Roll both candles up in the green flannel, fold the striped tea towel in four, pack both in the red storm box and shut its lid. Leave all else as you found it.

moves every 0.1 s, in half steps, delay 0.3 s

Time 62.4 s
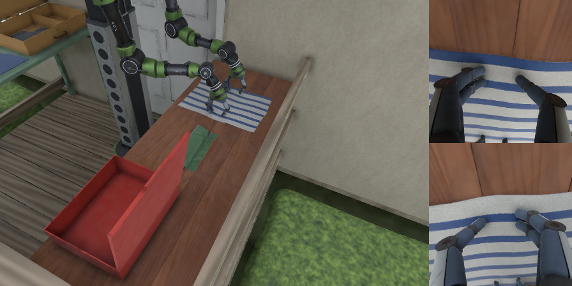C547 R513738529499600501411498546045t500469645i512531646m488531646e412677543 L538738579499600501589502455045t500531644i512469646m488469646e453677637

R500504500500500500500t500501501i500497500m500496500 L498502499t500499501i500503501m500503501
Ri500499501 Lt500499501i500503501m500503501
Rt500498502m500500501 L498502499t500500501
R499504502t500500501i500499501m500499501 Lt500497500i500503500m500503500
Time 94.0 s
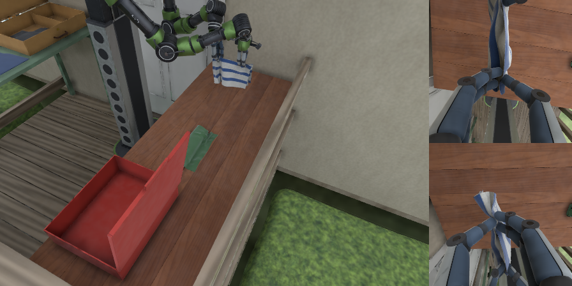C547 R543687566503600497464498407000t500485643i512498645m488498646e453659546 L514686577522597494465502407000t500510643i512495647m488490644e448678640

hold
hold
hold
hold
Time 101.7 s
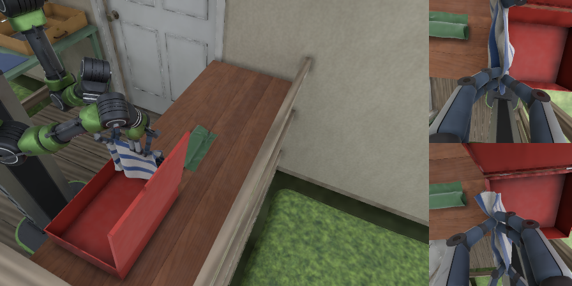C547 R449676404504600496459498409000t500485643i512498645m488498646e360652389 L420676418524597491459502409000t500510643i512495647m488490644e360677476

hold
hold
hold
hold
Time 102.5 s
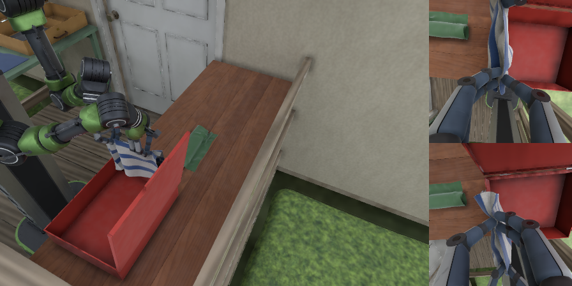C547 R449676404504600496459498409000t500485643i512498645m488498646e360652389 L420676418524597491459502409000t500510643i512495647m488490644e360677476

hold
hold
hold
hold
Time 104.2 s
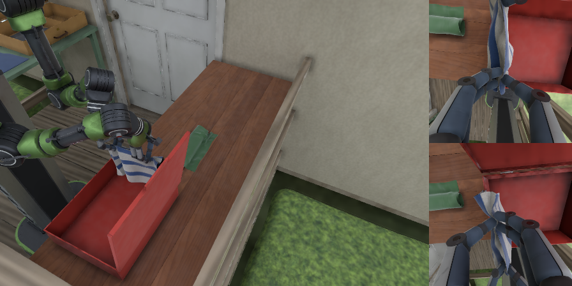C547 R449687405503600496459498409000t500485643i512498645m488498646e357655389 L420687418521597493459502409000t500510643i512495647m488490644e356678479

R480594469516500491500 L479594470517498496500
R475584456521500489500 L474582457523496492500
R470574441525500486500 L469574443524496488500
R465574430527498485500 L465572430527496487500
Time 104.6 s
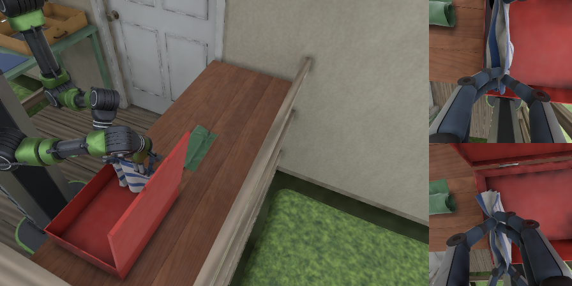C547 R447704403505600499458501409000t500485643i512498644m488498646e352659388 L418704417519598499459506409000t500510643i512495647m488489644e351678483

R462574423527498485500 L462572423527496487500
R461574420529498488500 L459572419527496487500
R461572418527500487500 L457572419525494486500
R461568420527500487500 L459568419525494486500
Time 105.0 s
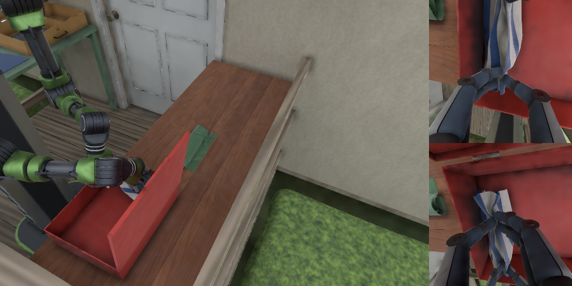C547 R442718393513598515460519410000t500485643i512498644m488498646e343665381 L414718406525596515463524410000t500509643i512495647m488489644e353678479

R465556430524500488500 L463558430522496487500
R471542443519500490500m500491495 L469542443517498490500
R479524461t500504499i500502500m500500498 L479524461t500498499i500504497m500499500
R486510475t500494501i500518502m500517501 L486510475t500510502i500489500m500490502
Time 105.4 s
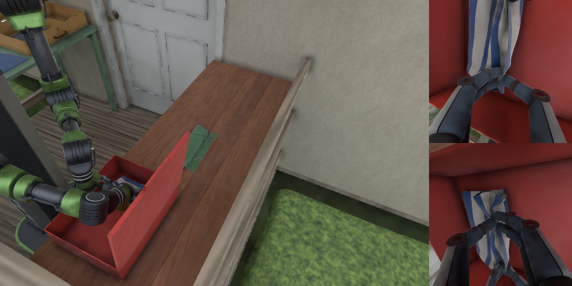C547 R437728382518594528462533414000t500485643i512498644m488498646e339666376 L408728395530591528467538413000t500509643i512495647m488489644e356677472

R490500483t500487502i500525502m500522500 L490500483t500519502i500479500m500483502
R491494484t500485502i500523501m500527501 L490494483500500500500t500519503i500477501m500484502
R490492481t500490502i500518501 L490490481i500484500m500490501
R488488480 L490488481i500493500
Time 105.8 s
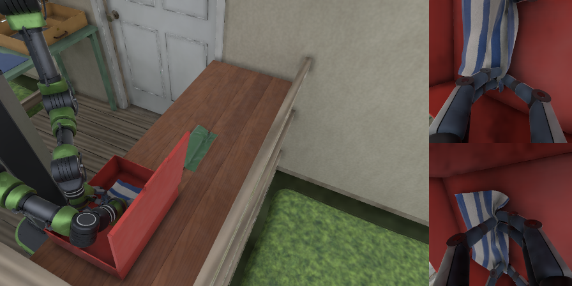C547 R434732375521592534463540416012t500481644i512510646m488509646e338666371 L405733388533588534469544416015t500517644i512487646m488482646e358675464

R488478482t500499500 L488478482t500501500
R488466482i500502500 L485468483
R489458485 L485458483
R489456485 L486456486
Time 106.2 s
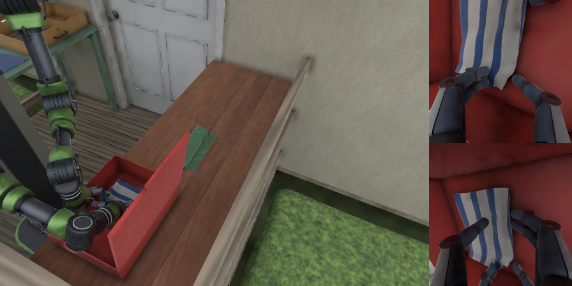C547 R433731372521592534463540416039t500471646i512527647m488527646e337666370 L404731385533588534469544416040t500529646i512472647m488473647e358675462

R493466491 L488466491
hold
hold
hold
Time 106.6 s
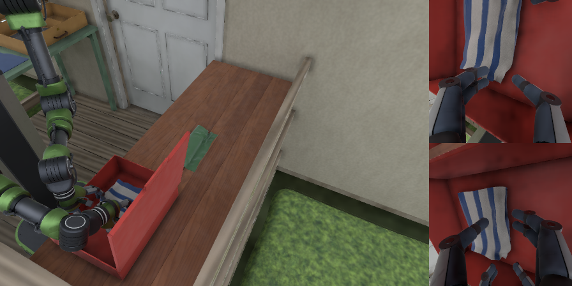C547 R431725369521592534463540416040t500471645i512528647m488528646e335667370 L402725383533588534469544416039t500529646i512472647m488473647e358674459

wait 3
L499500502
R501500503 L501500503
hold
hold
R499498502
hold
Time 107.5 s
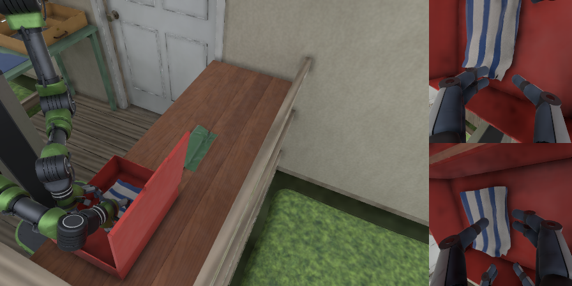C547 R431723369521592534463540416040t500471645i512528647m488528646e335667370 L401724382533588534469544416039t500529646i512472647m488473647e358674459

hold
R495496496492494499500t500498500i500502500m500502500 L512492513496494494500t500508500i500492500m500492500
R494492489482486497500 L528484526491488490500t500517500i500484500m500483500
R493486480472480495500 L547476540485482483500t500518500i500482500m500482500
R491482475463476496500 L559472551482478480500
R490480470459474495500 L572466563480474475500
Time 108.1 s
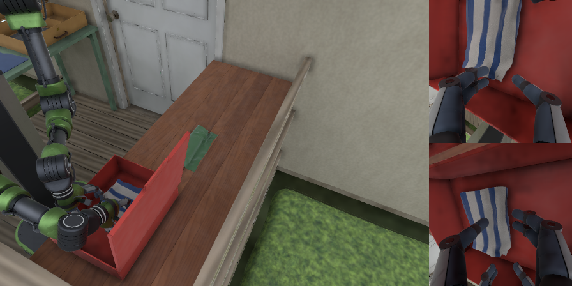C547 R431723369521592533464539415040t500471645i512528647m488528646e335667370 L402723383533588534470544415042t500530646i512471647m488471647e358674459

R491478468457474494500 L584462572477472472500m500497500
R492478467457472494500 L590458578475468471500
R492476467457472494500 L593458582475466471500
R492474467457470494500 L593460586474464473500
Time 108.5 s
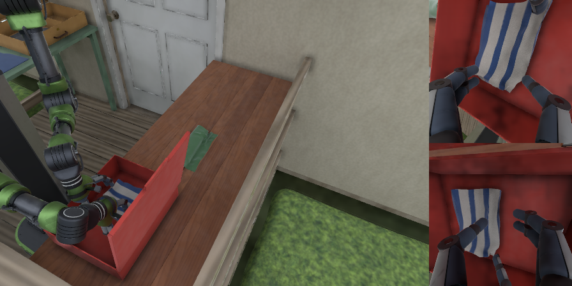C547 R430721365521596519475524406044t500469645i512530647m488530646e335668371 L411719390538587530484538409076t500547646i512454647m488454647e357676467

R494472467457472494500 L592464588475464475500
R494470465457472494500 L591470592476462480500
R494468465459470495500 L590478594476460484500
R496466466459470495500 L589486595477458489500
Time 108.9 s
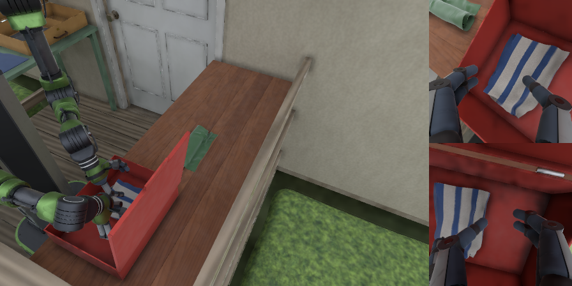C547 R429717358524597497493499400044t500469645i512530647m488530646e334668373 L428712404547584525509524403077t500548646i512454647m488453647e353678479

R497464464459470495500 L585496596476458495500
R497464464459470495500 L580504596476456501500
R499462465459470495500 L577512595476456508500
R498460467459470495500 L573518593476456512500
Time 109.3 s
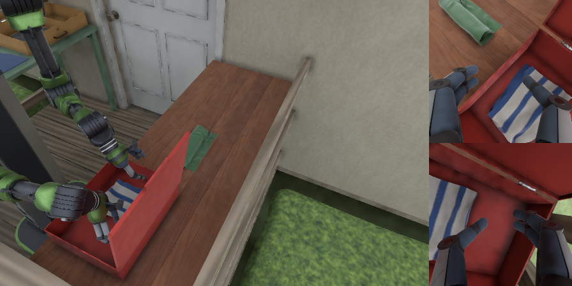C547 R429713352528594481507479403044t500469645i512530647m488530646e334669374 L440709417548584525529511405077t500548646i512454647m488453647e351678482

R500456468458468496500 L571522592477458515500
R500456468458468496500 L567526591478458517500
R500454468460468497500 L565526590479460520500
R501452470460468499500 L564528590479460522500
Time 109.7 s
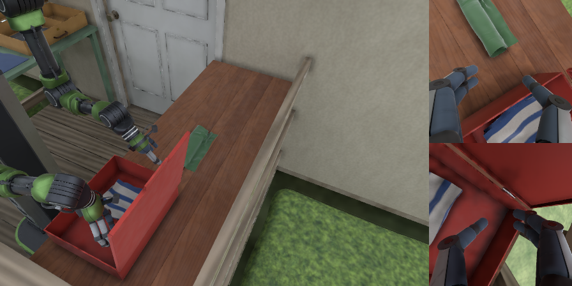C547 R429706346537586465523455414044t500469645i512530647m488530646e332670376 L455711434538589523554499416077t500548646i512454647m488453647e353678482

R501450470460468499500 L562528587479460522500
R502448473461468502500 L561528586479460522500
R500448472461468502500 L559528584479460522500
R502446473462468504500 L556526580479462522500
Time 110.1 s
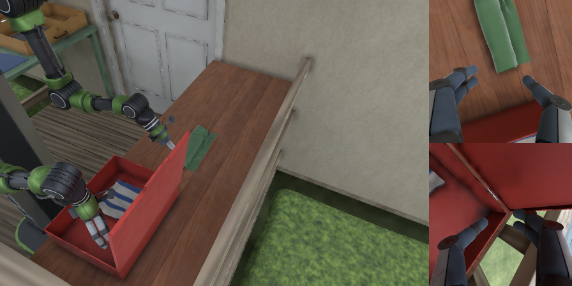C547 R429698340546576454537437432044t500469645i512530647m488530646e331670377 L465716449523596519572497430077t500548646i512454647m488453647e361677480

R501448475464468505500 L554526575479464522500
R502452477468472505500 L547522566482468519500
R500460483473476504500 L541518555483472515500
R500474489 L525512536489482511500
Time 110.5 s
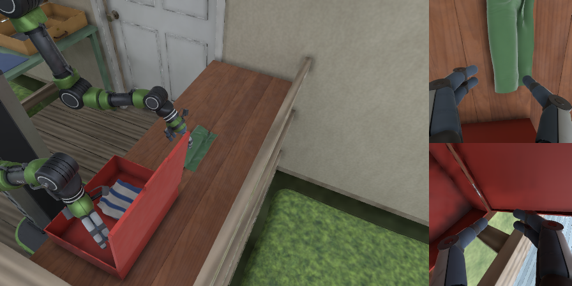C547 R430690335554566448548425455044t500469645i512530647m488530646e331670378 L474721462507599510585499448077t500548646i512454647m488453647e372675481

hold
R499494497496498500500
L499498502500498500500
hold
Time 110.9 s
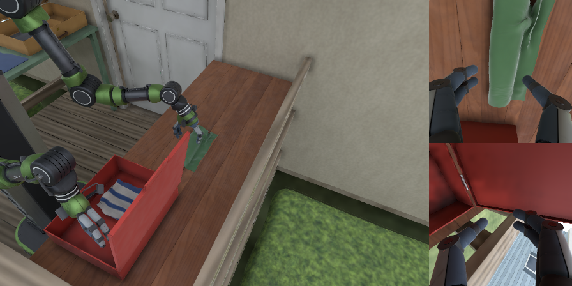C547 R431684333559560446554421472044t500469645i512530647m488530646e331671378 L480724469498600501592503460077t500548646i512454647m488453647e380673482

hold
hold
hold
R496500500
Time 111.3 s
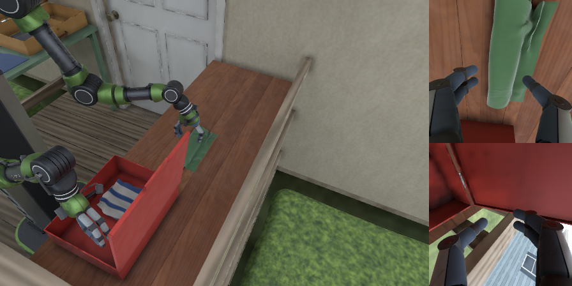C547 R431684332559559445554421473044t500469645i512530647m488530646e331670378 L481724470497600501592503462077t500548646i512454647m488453647e380673482

L498498499
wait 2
R498486495493492502500 L498518499
R500472489483484504500 L499538497
R501458486474476507500 L499558497
R505448483468472509500 L500566500
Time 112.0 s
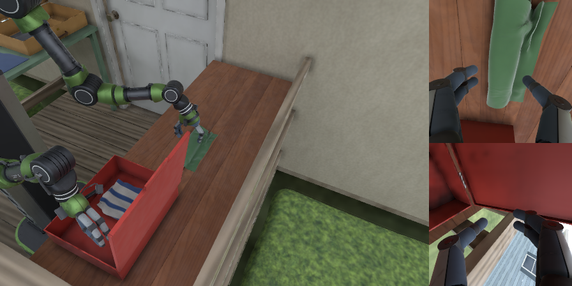C547 R431684332559559445555421473044t500469645i512530647m488530646e331671378 L481724470497600501592503462077t500548646i512454647m488453647e380673482

R505444483465470512500 L500560500
R505442483464468514500 L498546499t500496500i500504500m500504500
R504442484464468516500 L498528499499500497500i500505500m500505500
R503442486464468516500 Lt500492500i500509500m500509500
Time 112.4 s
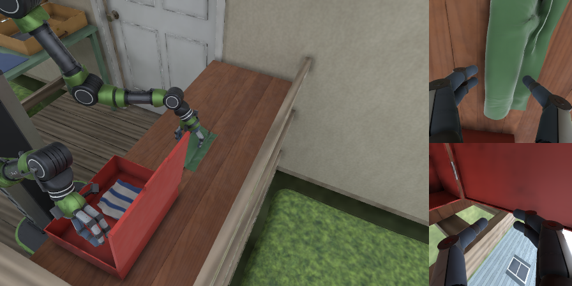C547 R432676330565553446561421495044t500469645i512530647m488530646e331670378 L481734470497600501592503462077t500548646i512454647m488453647e380673482

R505440487464468516500 Lt500488500i500512500m500512500
R505440487466468517500 Lt500488500i500512500m500512500
R506442490467468519500 Lt500488500i500512500m500512500
R508442490467468519500 Lt500488500i500512500m500512500
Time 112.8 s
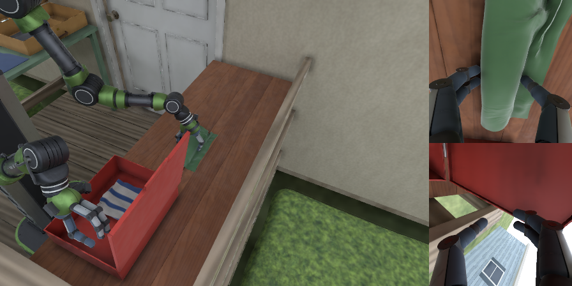C547 R433668328570549448565427518044t500469645i512530647m488530646e332670378 L481738469498600501592502461066t500543646i512460647m488459647e380673482

R510444491467468519500 Lt500497500i500512500m500513500
R511446494467468519500 Lt500500499i500512499m500513499
R511446494469466520500 Lt500492498i500505498m500505498
R513448494468466522500 L497498501t500484497i500508497m500508497
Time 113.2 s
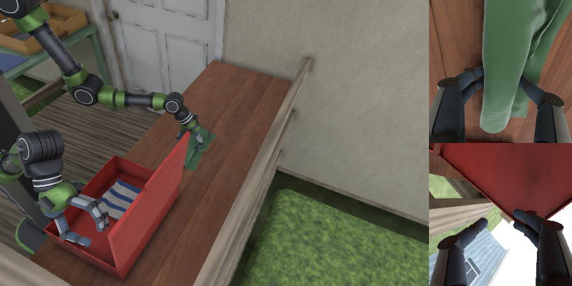C547 R435657326575547453566441546044t500469645i512530647m488530646e335668378 L481738469499600501592501461045t500533646i512471647m488471648e380673482

R515450495470466522500 L497482501t500479495i500510496m500510496
R517454496470466522500 L497460501
R517454496472466523500 L500424500
R516456498472466523500 L500396500t500483496
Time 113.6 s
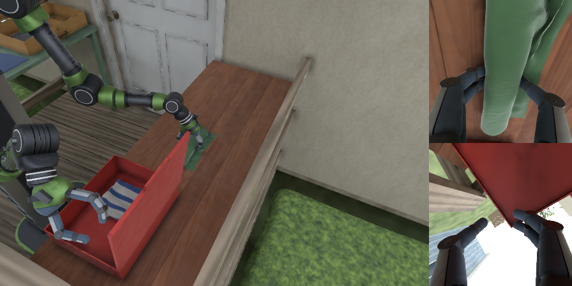C547 R437650325577548458562456565044t500469645i512530647m488530646e337667377 L481738469498600501592502461044t500534646i512473647m488473647e380673482

R518458498473466524500 L498376499
R520462499473464524500 L496370499
R520466499475464525500 L493368491500504500500
R520468499476464527500 L486372482500510500500
